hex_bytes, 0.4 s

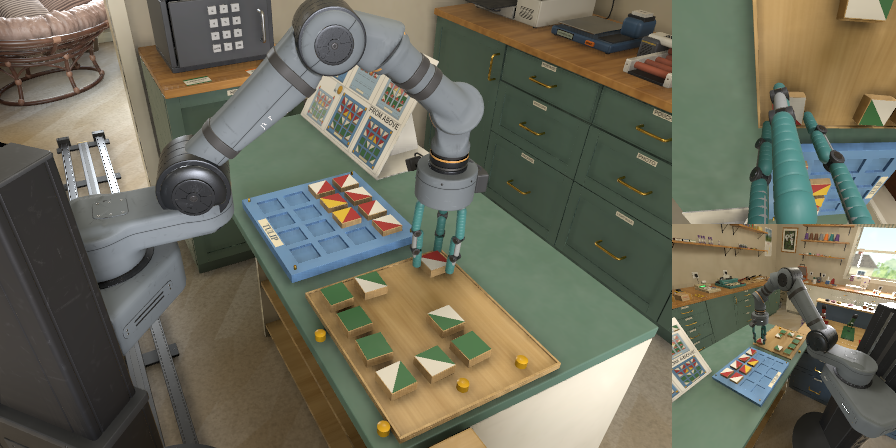R 184 641 783, 0 100 1, -30 1 -95, 54. Base. Camera 671, 0 58 81, 100 0 0

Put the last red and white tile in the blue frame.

8007FF7AD800800800A63800800800
